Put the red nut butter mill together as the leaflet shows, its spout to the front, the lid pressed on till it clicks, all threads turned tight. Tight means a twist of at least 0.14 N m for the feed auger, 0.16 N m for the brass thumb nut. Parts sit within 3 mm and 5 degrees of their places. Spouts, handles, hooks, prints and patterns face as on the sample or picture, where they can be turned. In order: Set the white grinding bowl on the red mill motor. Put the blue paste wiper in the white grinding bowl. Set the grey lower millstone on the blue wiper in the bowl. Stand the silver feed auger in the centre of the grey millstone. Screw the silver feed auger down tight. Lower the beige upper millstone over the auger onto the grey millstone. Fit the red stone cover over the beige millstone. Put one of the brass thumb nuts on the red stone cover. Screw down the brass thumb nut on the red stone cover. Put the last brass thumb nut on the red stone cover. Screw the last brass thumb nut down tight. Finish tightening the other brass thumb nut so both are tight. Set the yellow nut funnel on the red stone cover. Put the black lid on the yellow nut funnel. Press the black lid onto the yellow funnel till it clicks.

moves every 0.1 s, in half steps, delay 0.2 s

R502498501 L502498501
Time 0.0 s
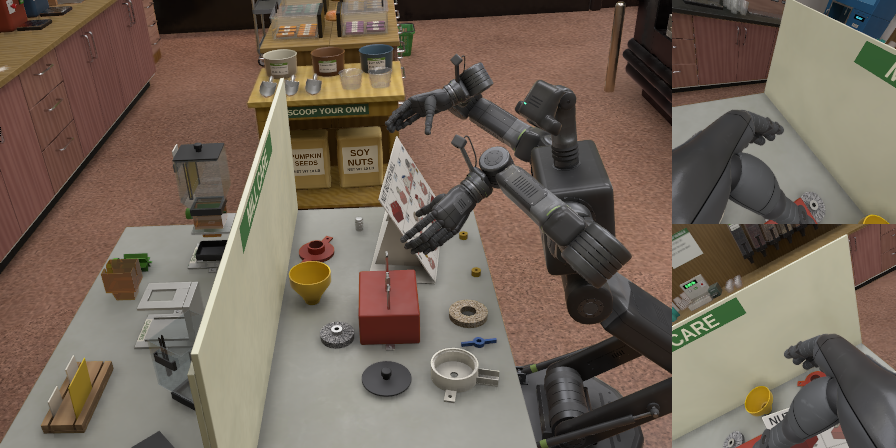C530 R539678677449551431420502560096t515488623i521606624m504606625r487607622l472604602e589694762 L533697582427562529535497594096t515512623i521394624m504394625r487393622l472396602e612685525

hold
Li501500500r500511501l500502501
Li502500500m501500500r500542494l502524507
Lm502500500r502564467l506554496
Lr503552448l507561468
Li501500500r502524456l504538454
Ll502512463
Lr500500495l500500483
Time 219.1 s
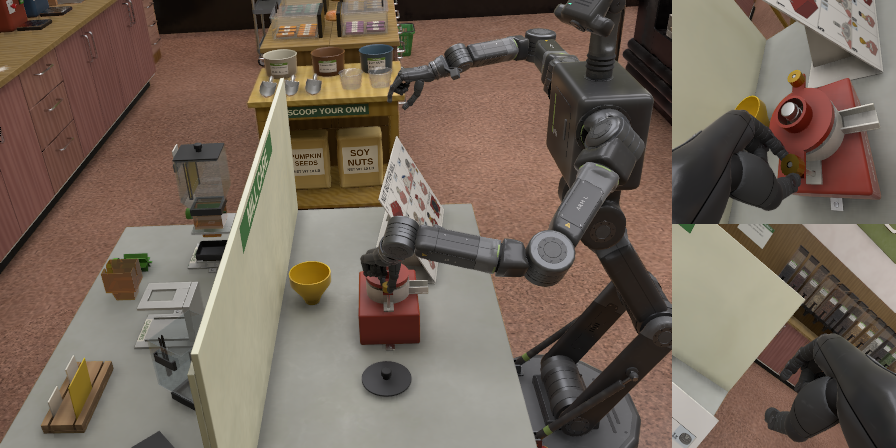C530 R540693763450587498413450497022t515521624i515573625m507543574r490540566l478539560e656668800 L517742591499600500537501407007t517467624i515436625m507455563r490458556l478458551e598703552

L508498503498518499500
L508498503500526500500
L507498500501532498500
L507498500499530497500
L507498500498522499500
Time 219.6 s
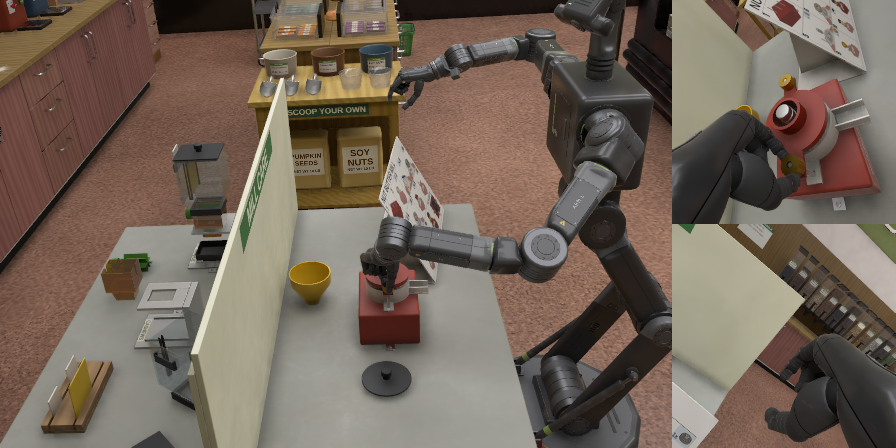C530 R540693764450587498413450497022t515521624i515573625m507543574r490540566l478539560e656668800 L517742591499600500524500403007t517467624i515436625m507455563r490457556l478458551e595702554

L509498501500516500500
L510498499500516500500t498469485i507534483
L508498498499516497500
L508498498499518497500
L508498498498526499500
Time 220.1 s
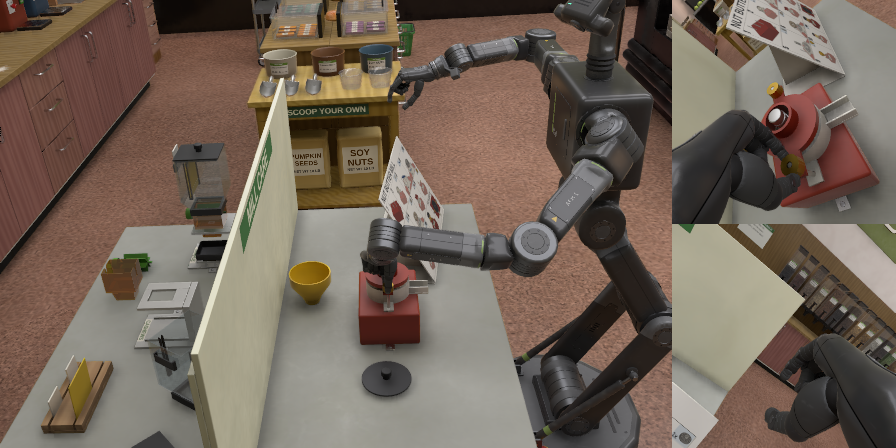C530 R540693764450587498413450497022t515521624i515573625m507543574r490540566l478539560e657668800 L517742591499600501505501400007t516467624i515436625m507455563r490457556l478458551e590701558

L508498498498534499500
L508498498498530499500
L508498498498522499500
L509496497498516499500
L509498497499514497500
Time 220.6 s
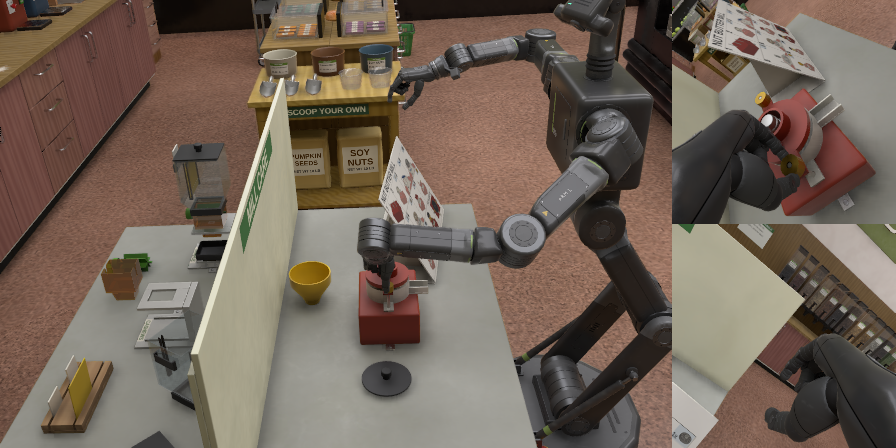C530 R540693764450587498413450497022t515521624i515573625m507543574r490540566l478539560e657668800 L517742591499600500486500401007t516467624i515436625m507455563r490457556l478458551e586698563

L509498497499516497500
L509498497498518499500t498469486
L509498497498526499500
L508498495498534499500
L508498495498540499500
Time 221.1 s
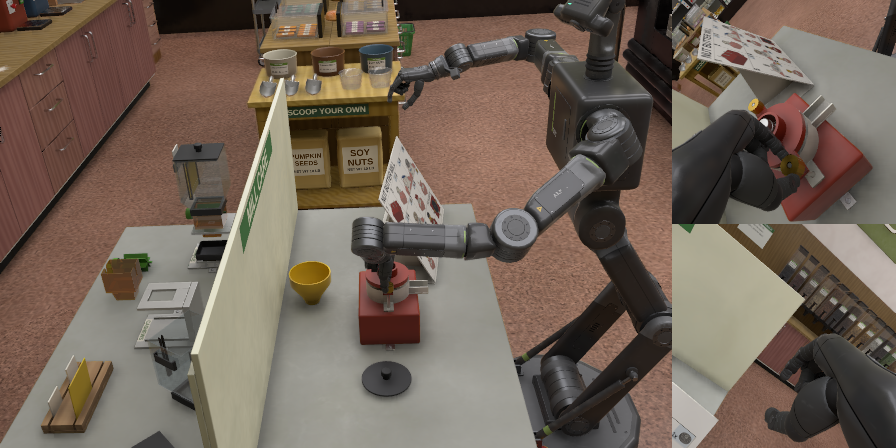C530 R540693764450587498413450497022t515521624i515573625m507543574r490540566l478539560e657668800 L517742591499600500474500404007t516468624i515436625m507455563r490457556l478458551e583697566

L509498494498542499500
L509498494498544499500
L509498494498540499500
L510498492498526499500
Lt495469486
